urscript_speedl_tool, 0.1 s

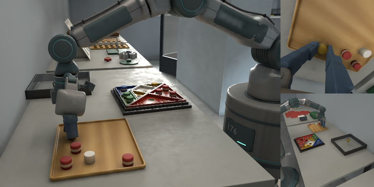R -201 366 687, 3 100 -8, 41 -9 -91, 26. Base. Camera 394, 0 33 94, 100 0 0

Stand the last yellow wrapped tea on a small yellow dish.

speedl(in_tool([0.003, 0.004, -0.072, 0.00, 0.00, 0.00]), a=5)
rq_move(198)
set_base([0.000, 0.000, 0.00])
